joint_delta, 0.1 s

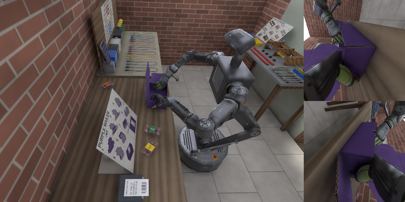R joints 58 55 -73 113 47 -33 -36, 530 -143 23, 75 -5 -66, 5 100 -2, 0, tips 18 39 124, 24 51 125, 5 52 124, -12 51 122, -27 50 109. L joints 73 45 -87 102 73 -29 -51, 547 76 32, 67 -9 -74, 11 99 -2, 33, tips 14 -21 124, 21 -70 125, 4 -69 125, -12 -70 122, -27 -72 109. Torso joints 307. Base. Camera 560 972 905, 0 -73 -68, -100 -4 4

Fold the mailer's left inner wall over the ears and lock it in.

R481503499495475521500500t502533482i495484492m500495497r501496498l500499500 L499500500499499502498501t500499500i501496500m500500500r500500500l500498500 B500500500
